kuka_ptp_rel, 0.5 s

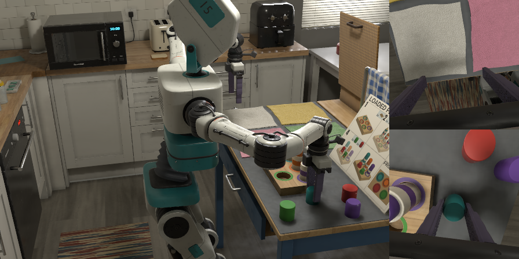R joints 98 68 -102 111 -89 84 -137, 415 -331 891, 0 0 -100, 1 -100 0, 46. L joints -1 109 16 128 114 -89 41, 310 349 1020, 0 0 -100, 0 -100 0, 128. Torso joints 344. Base. Camera -201 -1597 1776, 14 90 -42, 98 -17 -3

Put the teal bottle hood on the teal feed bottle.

R: PTP_REL {A1 1.19, A2 0.31, A3 1.06, A4 0.17, A5 1.16, A6 1.87, A7 -0.19}
R: GRIP(39.4)
